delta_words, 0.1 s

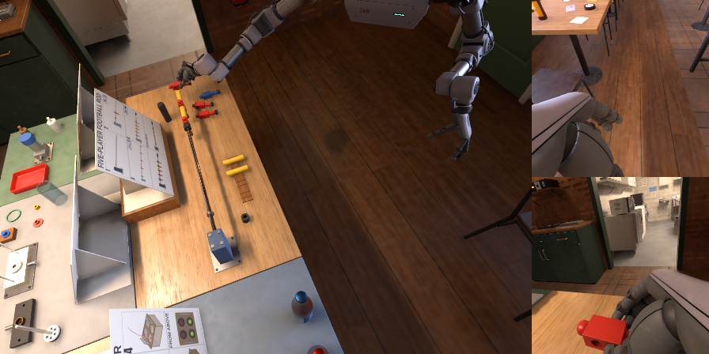R -523 906 1207, -66 72 -22, -32 0 95, 25, tips 15 26 124, 22 67 125, 5 67 125, -12 43 56, -28 40 51. L 570 958 750, -50 86 -8, -65 -31 70, 96, tips 15 12 123, 26 -105 124, 5 -106 125, -16 -106 122, -40 -102 103. Base. Camera 1873, -9 82 56, 99 11 0

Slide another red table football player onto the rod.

R right 6 down 2 near 9 close 15t501511497i500494499m500494498r500499500l500499501 L right 0t500500500i500500500m500500500
